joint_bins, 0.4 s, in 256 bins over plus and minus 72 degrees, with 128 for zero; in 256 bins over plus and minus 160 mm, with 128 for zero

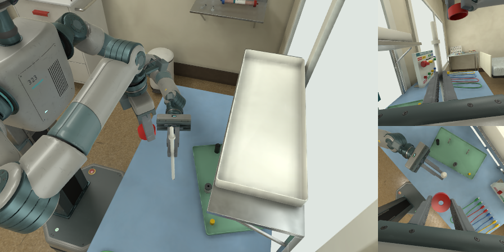R joints 107 32 -78 111 -72 99 -140, 523 -100 1236, 6 7 -100, 68 -73 -1, 51. L joints 37 36 -53 112 -76 21 -50, 579 -43 1068, 27 -96 0, -96 -27 0, 11. Torso joints 772. Base. Camera 770 -570 1845, -16 64 -75, 96 27 2

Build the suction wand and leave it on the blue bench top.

127 122 127 120 125 128 125 91 128 128 128 128 128 128 128 0 128 128 128 128
